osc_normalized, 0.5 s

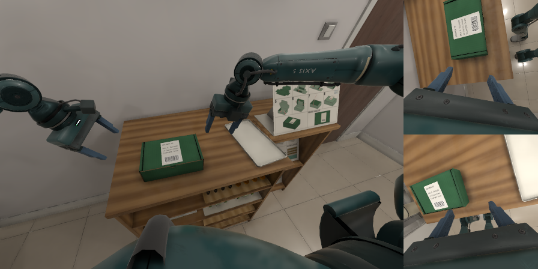R 455 -179 187, 14 21 -97, -7 -97 -22, 80. L 480 178 189, 18 -36 -92, -88 36 -32, 80. Base. Head -15 42. Camera 110 -22 499, 72 -19 -67, -26 -97 0

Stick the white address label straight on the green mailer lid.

done
